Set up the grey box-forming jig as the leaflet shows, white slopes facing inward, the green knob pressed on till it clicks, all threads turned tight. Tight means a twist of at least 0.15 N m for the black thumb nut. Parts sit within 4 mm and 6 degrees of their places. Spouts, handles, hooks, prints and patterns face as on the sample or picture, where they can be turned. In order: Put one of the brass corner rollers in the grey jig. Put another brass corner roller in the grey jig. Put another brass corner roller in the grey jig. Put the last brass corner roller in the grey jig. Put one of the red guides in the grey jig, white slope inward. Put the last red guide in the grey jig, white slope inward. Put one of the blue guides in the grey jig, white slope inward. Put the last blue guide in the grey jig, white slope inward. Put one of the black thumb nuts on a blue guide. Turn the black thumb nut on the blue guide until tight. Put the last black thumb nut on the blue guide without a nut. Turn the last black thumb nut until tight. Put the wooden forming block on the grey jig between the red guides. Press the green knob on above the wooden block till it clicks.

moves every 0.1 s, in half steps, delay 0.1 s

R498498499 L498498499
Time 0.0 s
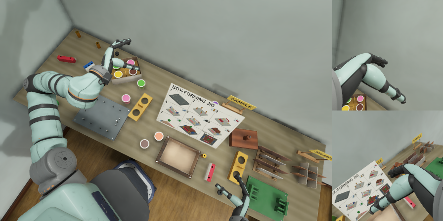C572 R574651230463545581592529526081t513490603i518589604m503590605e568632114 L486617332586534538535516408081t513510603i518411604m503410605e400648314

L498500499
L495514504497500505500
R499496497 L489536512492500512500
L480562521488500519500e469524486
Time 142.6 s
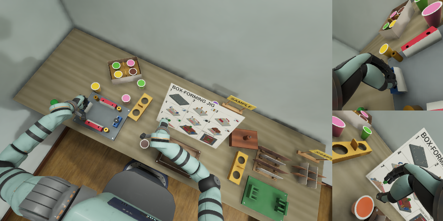C572 R519710291500600500534500594036t512515605i518564605m504564605e568683223 L414723322501600500471501404019t512477604i517446605m503445605e368663239

L500498496503590499500e481406551
L498496499502582501500
L500496500503554499500
hold
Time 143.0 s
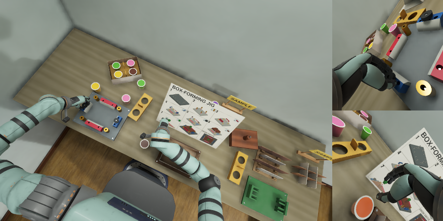C572 R519710291500600500534500594036t512515605i518564605m504564605e568683223 L413723322502600501425502434019t512478604i517447605m503445605e366652247

hold
hold
Lt501487496i500508497m501504499
Lt500495499i500503499m500502500
Lt500501500i500499500m500499500
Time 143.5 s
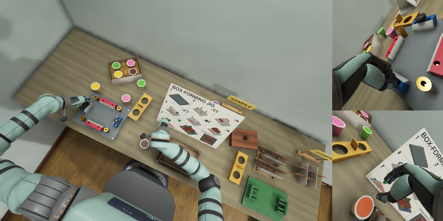C572 R519710291500600500534500594036t512515605i518564605m504564605e568683223 L413723322502600501424502435019t513478604i517447605m504445605e366652247

Lt500501500i500498500
Lt500501500i500498500m500498500
Lt500501500i500497500m500497500
L501496498t500503500i500495500m500495500
Lt500503500i500495500
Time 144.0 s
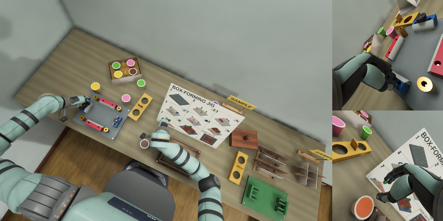C572 R519710291500600500534500594036t512515605i518564605m504564605e568683223 L414723322502600501424502435027t513481605i517443605m504441605e366652247

Lt500503500i500496500
Lt500501500
L498496499
L484496514500494500500t500499500
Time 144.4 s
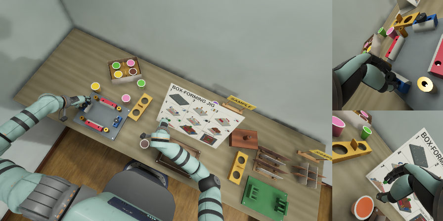C572 R519710291500600500534500594036t512515605i518564605m504564605e568683223 L413723322502600501424502435032t513484604i517439605m504439605e366652247

L468496526500488500500
L478496504500484500500
L500496469502482501500
L528496454501482503500
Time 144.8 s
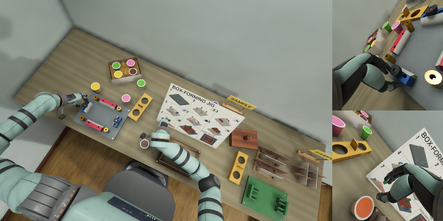C572 R519710291500600500534500594036t512515605i518564605m504564605e568683223 L409723323502600501432502427032t513483605i517437605m504439605e365650245

L550496460499484502500
L546496485500484500500
L527496514501484498500
L492496532500484500500
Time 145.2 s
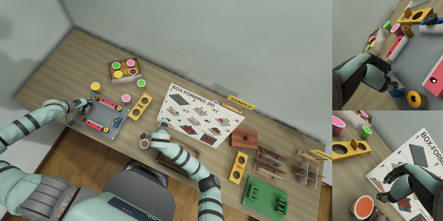C572 R519710291500600500534500594036t512515605i518564605m504564605e568683223 L418723320502600502441502419032t513483605i517438605m504439605e366649246

L463498537500484500500
L451498520500484500500
L454496501500484500500
L485498477500484500500
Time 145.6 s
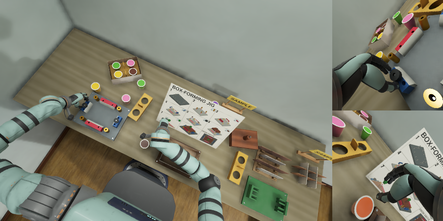C572 R519710291500600500534500594036t512515605i518564605m504564605e568683223 L409723325502600501452502412033t513484605i517439605m504439605e365648246

L518498460500482500500
L544496467501482503500
L557496482501484503500
L541494503500484500500m500502500
